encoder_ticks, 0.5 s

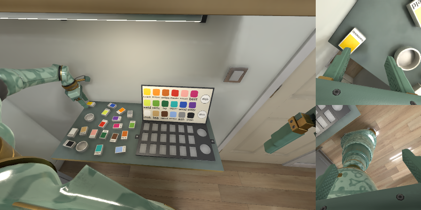R joints 108 50 -72 132 -111 131 -140, 294 -186 346, 0 0 -100, 0 -100 0, 110. L joints 83 76 -107 58 -90 73 93, 399 640 60, 9 -8 -99, -68 -74 0, 59. Torso joints 428. Base. Head 24 46. Camera 112 33 566, 63 28 -72, 41 -91 0
3271,2611,1227,3553,785,3540,453,110,2991,2909,826,2702,1024,2883,3108,59,428,0,0,2048,2321,2571

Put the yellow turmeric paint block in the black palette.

3271,2611,1227,3553,785,3540,453,110,3001,2883,790,2694,1015,2775,3773,59,428,0,0,2048,2320,2571
